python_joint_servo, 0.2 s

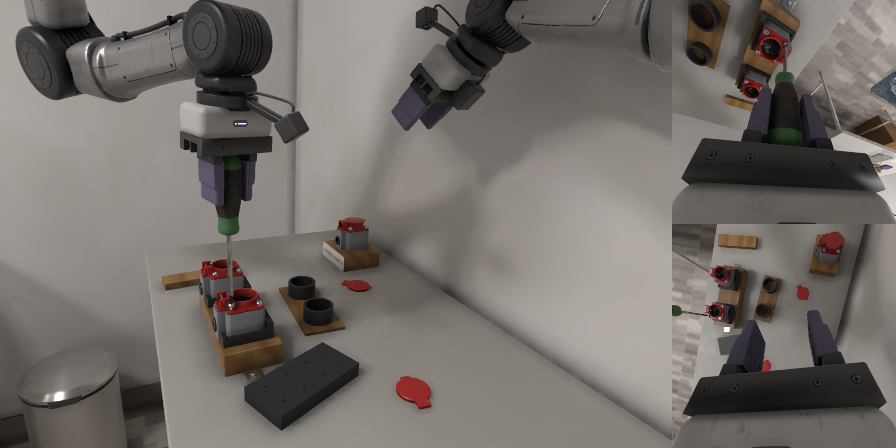R joints -19 37 -16 132 50 -62 -34, 294 -175 346, 29 60 -74, 91 -42 1, 50. L joints 18 19 -101 121 14 -103 -13, 87 20 250, 3 7 -100, -90 44 0, 29. Torso joints 692. Base. Camera -353 -271 372, 91 30 -30, 33 -94 4
right.servo_j([-0.337, 0.652, -0.277, 2.301, 0.866, -1.088, -0.594])
right.gripper.move(0.050)
left.servo_j([0.317, 0.330, -1.764, 2.115, 0.238, -1.805, -0.229])
left.gripper.move(0.029)
torso.move(0.692)
base.move(0.000, 0.000, 0.000)

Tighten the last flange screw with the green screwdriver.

right.servo_j([-0.337, 0.654, -0.275, 2.305, 0.868, -1.091, -0.592])
left.servo_j([0.482, 0.294, -1.949, 2.121, 0.301, -1.725, -0.583])
left.gripper.move(0.000)
torso.move(0.691)
